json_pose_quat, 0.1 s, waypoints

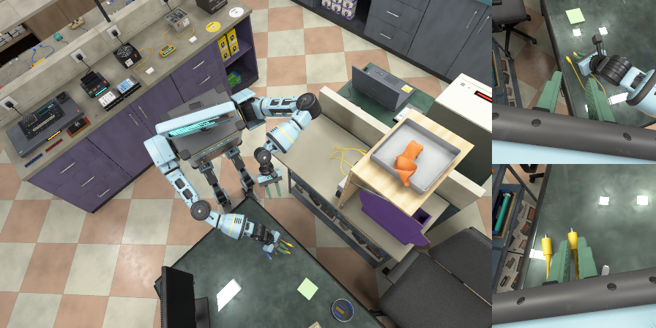R 687 56 17, 56 38 -74, 56 -83 0, 12. L 500 128 325, 67 -14 -73, -21 -98 0, 34. Base. Camera 984 -69 1677, -46 10 -88, 47 87 -14
{"right": {"position": [0.687, 0.056, 0.017], "rotation": [0.106, -0.892, -0.273, -0.344], "gripper": 0.012}, "left": {"position": [0.500, 0.128, 0.325], "rotation": [0.037, 0.926, -0.097, 0.364], "gripper": 0.034}, "base": [0.000, 0.000, 0.000]}

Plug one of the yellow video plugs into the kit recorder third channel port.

{"right": {"position": [0.690, 0.050, 0.036], "rotation": [0.107, -0.895, -0.267, -0.341], "gripper": 0.000}, "left": {"position": [0.500, 0.129, 0.325], "rotation": [0.037, 0.925, -0.101, 0.364]}, "base": [0.000, 0.000, -0.001]}
